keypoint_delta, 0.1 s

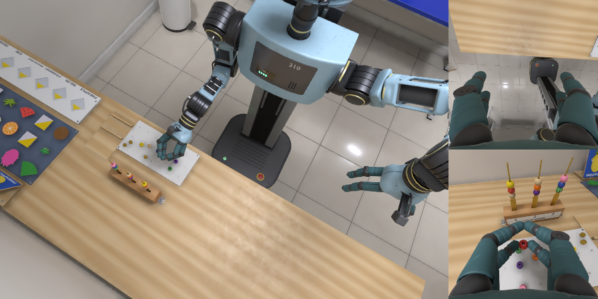R -153 963 359, -54 54 -64, -76 0 65, 0, tips 19 -5 131, 19 8 130, -19 15 132, -19 -14 131. L 388 623 148, 0 100 0, -89 0 46, 112, tips 19 66 131, 19 -66 131, -19 -66 131, -19 66 131. Base. Camera 1078, 6 93 37, 100 -6 0

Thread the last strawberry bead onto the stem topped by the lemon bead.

R475450470518501489515501485t500502499i500497498m500493498r500505499 L500500500 B500500500
